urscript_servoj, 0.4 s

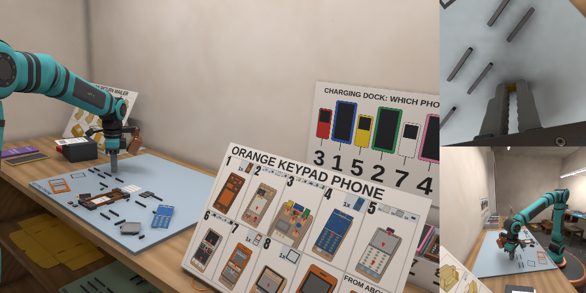R joints -25 7 105 0 67 66, 650 272 26, 0 0 -100, 65 76 0, 11. Base. Camera -113 -776 496, 77 57 -28, 61 -79 5
servoj([-0.4327, 0.1308, 1.8377, -0.0036, 1.1673, 1.1476])
rq_move(230)
set_base([0.000, 0.000, 0.0000])

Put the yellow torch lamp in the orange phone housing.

servoj([-0.4235, 0.1026, 1.8273, -0.0040, 1.2073, 1.1645])
rq_move(233)
